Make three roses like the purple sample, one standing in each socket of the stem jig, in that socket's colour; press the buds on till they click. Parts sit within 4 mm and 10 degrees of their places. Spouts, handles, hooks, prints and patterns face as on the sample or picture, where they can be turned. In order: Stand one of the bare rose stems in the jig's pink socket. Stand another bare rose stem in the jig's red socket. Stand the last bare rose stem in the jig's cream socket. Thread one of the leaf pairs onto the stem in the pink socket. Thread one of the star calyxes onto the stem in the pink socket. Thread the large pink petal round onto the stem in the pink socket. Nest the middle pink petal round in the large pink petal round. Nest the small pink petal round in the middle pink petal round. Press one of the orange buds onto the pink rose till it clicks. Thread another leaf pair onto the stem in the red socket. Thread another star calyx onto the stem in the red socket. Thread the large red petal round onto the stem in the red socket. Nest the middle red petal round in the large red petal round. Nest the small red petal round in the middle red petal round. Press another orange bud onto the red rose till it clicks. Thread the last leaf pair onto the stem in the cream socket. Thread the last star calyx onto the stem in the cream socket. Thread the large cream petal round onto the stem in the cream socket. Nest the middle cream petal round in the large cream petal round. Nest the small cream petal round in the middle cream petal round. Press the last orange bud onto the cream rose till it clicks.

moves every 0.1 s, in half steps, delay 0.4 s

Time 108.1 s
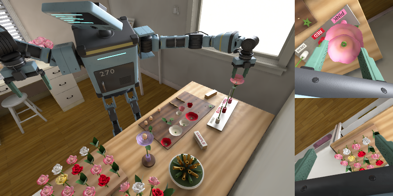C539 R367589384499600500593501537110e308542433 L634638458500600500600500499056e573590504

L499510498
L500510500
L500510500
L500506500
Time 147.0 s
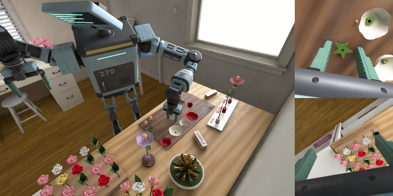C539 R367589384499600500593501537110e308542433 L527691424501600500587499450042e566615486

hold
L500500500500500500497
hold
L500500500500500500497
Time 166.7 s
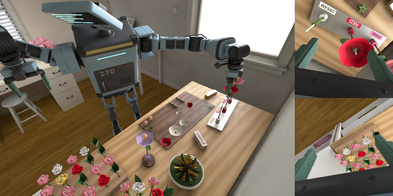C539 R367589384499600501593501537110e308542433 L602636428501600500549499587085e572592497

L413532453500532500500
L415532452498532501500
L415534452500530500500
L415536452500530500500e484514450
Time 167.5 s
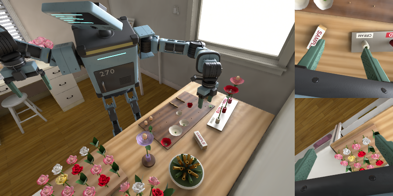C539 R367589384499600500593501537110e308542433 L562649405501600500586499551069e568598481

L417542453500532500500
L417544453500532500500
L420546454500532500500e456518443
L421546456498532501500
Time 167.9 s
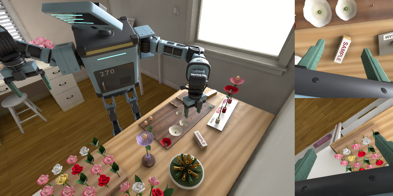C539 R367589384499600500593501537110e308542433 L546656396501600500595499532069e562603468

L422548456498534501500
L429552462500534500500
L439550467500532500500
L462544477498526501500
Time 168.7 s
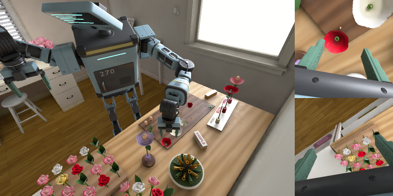C539 R367589384499600500593501537110e308542433 L514677377501600500599499483069e542613447

hold
L500512500
L500524500498500501500
L500528500
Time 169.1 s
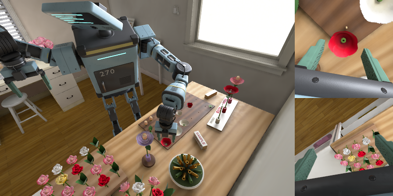C539 R367589384499600500593501537110e308542433 L512681377501600500598499478069e541614447

L502522499
L500512500
hold
hold
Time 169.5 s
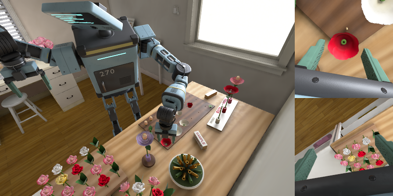C539 R367589384499600500593501537110e308542433 L513686377501600500598499478069e540617447

L500500500500500500497
L500500500500500500496
L500500500500500500497
hold
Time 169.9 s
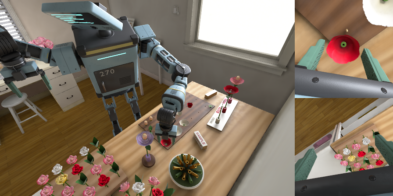C539 R367589384499600500593501537110e308542433 L513687377501600499598499478069e540617447

L500500500500500500497
hold
L500500500500500500497
hold
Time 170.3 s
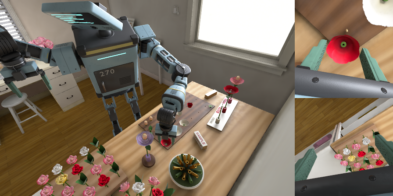C539 R367589384499600500593501537110e308542433 L513687377501600499598499478060e540617447

L500500500500500500497
hold
hold
hold
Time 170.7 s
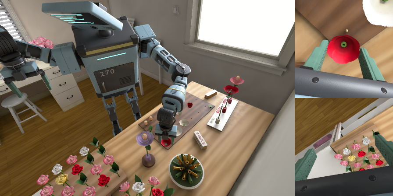C539 R367589384499600500593501537110e308542433 L513687377501600499598499478056e540617447

L503480501e506484498
L508458504e515474501
L528438513500498500500e533468514
L548434527502496499500e547468530
L568428535500496500500e556464544
L576434541500496500500e556466550
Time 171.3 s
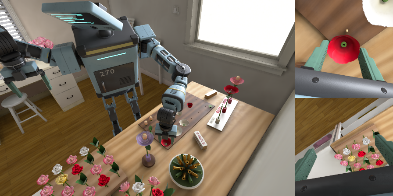C539 R367589384499600500593501537110e308542433 L513683377501600499598499478056e541614447

L581438543500496500500e553468553
L581442543502496499500e547470555
L584442544503496501500e541470555
L586446544501496502500e537470557
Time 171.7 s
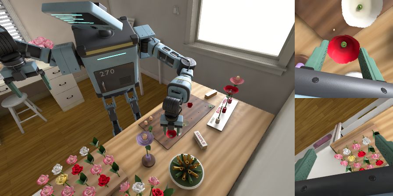C539 R367589384499600500593501537110e308542433 L524669383501600499598499480056e553607456

L586448544500496500500
L586450546
L586450546500496500500
L587452547
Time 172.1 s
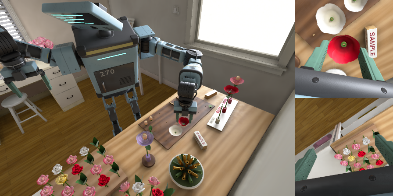C539 R367589384499600500593501537110e308542433 L542656393501600500599499483056e562600469

L589454547502496499500
L591456546502496499500
L591458546500496500500e512476540
L591458546e510476539
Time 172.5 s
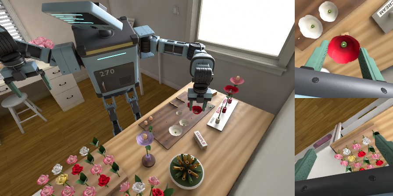C539 R367589384499600501593501537110e308542433 L561645403500600499599500486056e568595481

L592462548499496498500e507482531
L592466550501496497500e505484526
L594472549502496499500
L594480549500494500500
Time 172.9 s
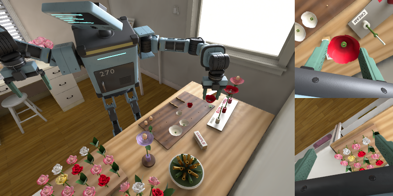C539 R367589384499600501593501537110e308542433 L581635413500600500599500489056e571591490

L592496548500494500500
L582514545
L552530528501496497500
L523538511
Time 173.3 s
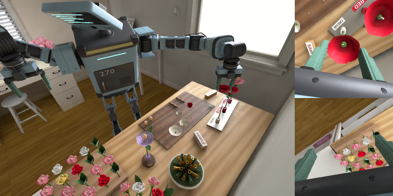C539 R367589384499600501593501537110e308542433 L601628424500600500600500492056e572588494

L507526502
L502510499
hold
hold
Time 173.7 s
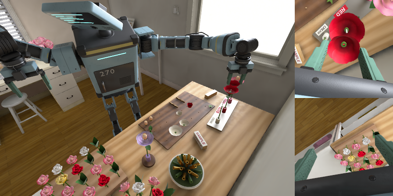C539 R367589384499600500593501537110e308542433 L616632432500600500600500495056e572589494

hold
L499502504
L498502507
L497504510
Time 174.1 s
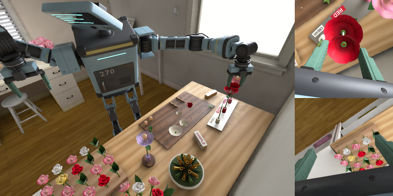C539 R367589384499600500593501537110e308542433 L616634432501600500600499495056e572590494

L497504510
L499504509
L499506509499500503500
L498508507
L499510503500500500500
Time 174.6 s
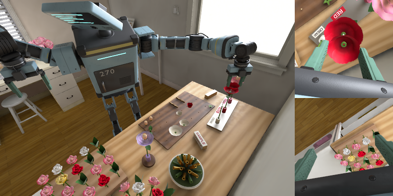C539 R367589384499600500593501537110e308542433 L616635434501600500600499495056e572590497

L500510500
L500510500
L500510500
L500510500
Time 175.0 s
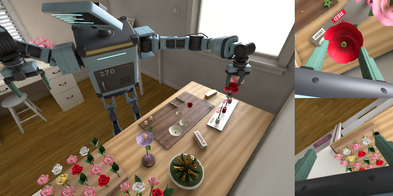C539 R367589384499600500593501537110e308542433 L615637435500600500600500495056e572591498

L500512500
L500512500
L500510500
L500508500
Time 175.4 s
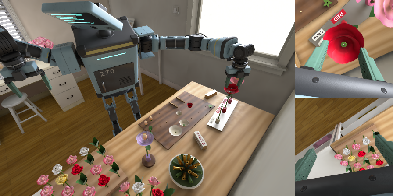C539 R367589384499600500593501537110e308542433 L616639435501600500600499495056e572591498

hold
L500502500
hold
hold
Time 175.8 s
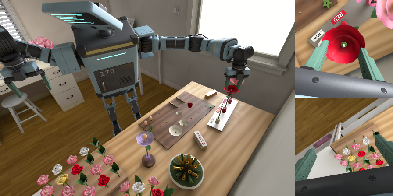C539 R367589384499600500593501537110e308542433 L616641435500600500600500495056e572592499

L500500500500500500510
hold
hold
hold
hold
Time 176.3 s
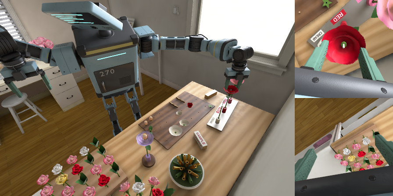C539 R367589384499600500593501537110e308542433 L616641435501600500600499495066e572592499

hold
L498482501
L489464504
L458460513
L428470524e502486565
L410490532
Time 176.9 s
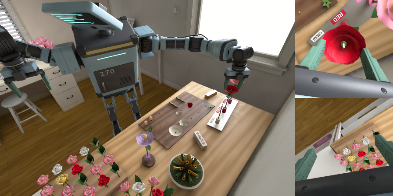C539 R367589384499600501593501537110e308542433 L615640436500600500600500495066e572592499

L400508534501500502482
L399524532
L403534531
L407546531
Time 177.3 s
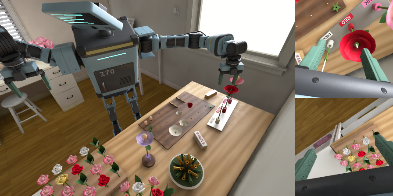C539 R367589385499600500593501537110e308542433 L599634441501600500600499495066e573589510

L413558529
L422570526
L432582522
L445590518
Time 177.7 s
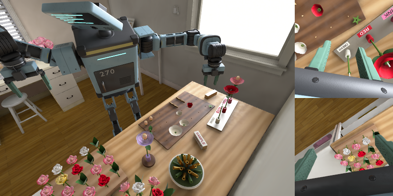C539 R367589384499600500593501537110e308542433 L581641447501600500600499495048e571590523

L458594513
L471596508
L481592507
L491572503
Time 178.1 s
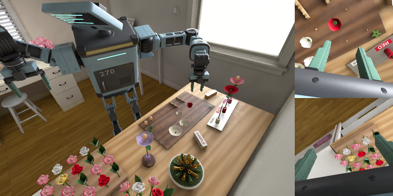C539 R367589384499600500593501537110e308542433 L565661452501600500600499495048e570591527

L498548501
L500524500
L500508500
hold
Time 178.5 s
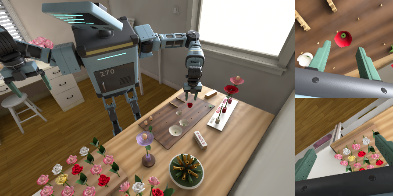C539 R367589384499600500593501537110e308542433 L562678453501600500600499495048e571595524

hold
L500510500
L500522500
L500526500
